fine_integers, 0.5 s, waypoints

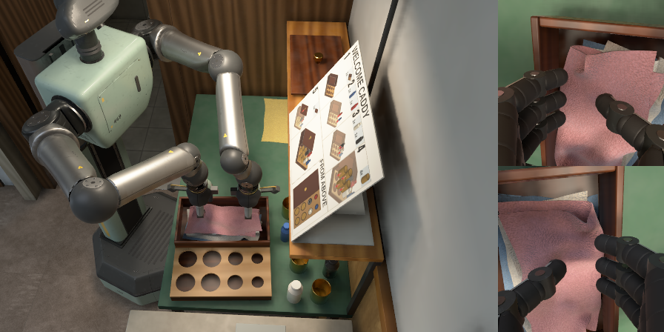R 426 -79 893, -8 17 -98, -43 88 18, 27, tips 0 -23 145, 23 21 147, 0 21 146, -23 21 146. L 559 -14 887, -9 16 -98, 44 -88 -18, 27, tips 0 23 145, 23 -21 147, 0 -21 147, -23 -21 147. Base. Camera 908 -696 2065, -28 55 -78, 89 45 0
42594,-7909,89275,6966,-30082,-2798,2661,0,-2298,14483,2303,2127,14652,0,2132,14640,-2303,2116,14626,55900,-1415,88662,-28852,-6886,738,2662,0,2299,14490,2303,-2087,14667,0,-2133,14654,-2303,-2133,14681,0,0,0

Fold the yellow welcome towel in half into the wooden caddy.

42660,-8309,93645,7065,-30553,-165,2707,0,-2314,14478,2303,2064,14655,0,2138,14612,-2303,2128,14620,56145,-1841,93191,-30631,-7289,95,2713,0,2315,14485,2303,-2085,14627,0,-2178,14668,-2303,-2145,14675,-3,5,2
